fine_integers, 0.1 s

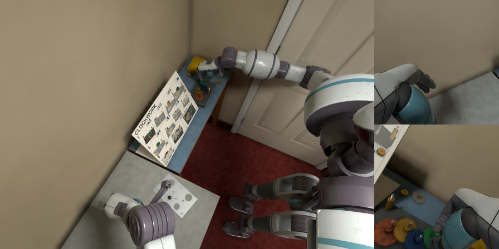R 532 -598 880, 2 0 -100, 98 -21 2, 2, tips 21 41 153, 24 73 154, 9 55 81. L 596 248 1149, 0 0 -100, -100 0 0, 119, tips 21 14 152, 30 -130 154, 6 -130 154. Base. Camera 403 280 1897, 12 -47 -88, -96 -28 2
53160,-59830,87990,24354,19650,154,192,2125,4143,15316,2404,7286,15447,855,5466,8052,59560,24817,114895,-22213,22213,3,11900,2136,1356,15192,2992,-12965,15358,576,-13017,15447,0,0,0

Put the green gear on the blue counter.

53260,-59852,90290,24342,19640,163,0,2247,5200,15086,2505,6519,15218,855,5566,7852,59537,24861,114879,-22216,22214,2,11900,2135,1348,15195,2993,-12956,15361,576,-13006,15449,-2,17,2
